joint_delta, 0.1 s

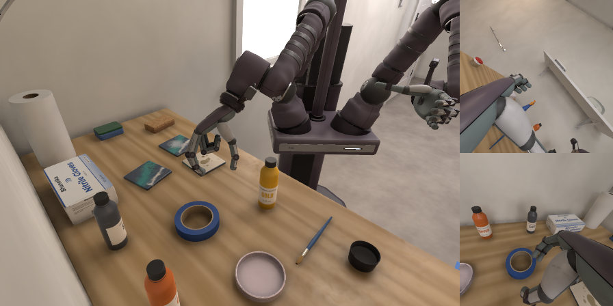R joints -53 39 -81 101 -4 28 78, 623 -432 1035, 40 13 -91, 16 -99 -7, 60, tips 15 4 140, 23 80 141, 6 79 141, -9 32 70, -22 32 63. L joints -12 4 -12 129 129 54 -68, 527 4 1192, 24 -96 17, -96 -25 -8, 114, tips 15 48 120, 21 -133 123, 4 -133 123, -13 -134 119, -31 -134 100. Torso joints 453. Camera 1143 -385 1427, -83 -2 -56, -3 100 0

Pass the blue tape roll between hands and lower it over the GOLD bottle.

R693539613337521620541501t500500500m500500500r500500500l500500500 L500500500500499500501500t500500500i500499500m500500501r500500500l500500500
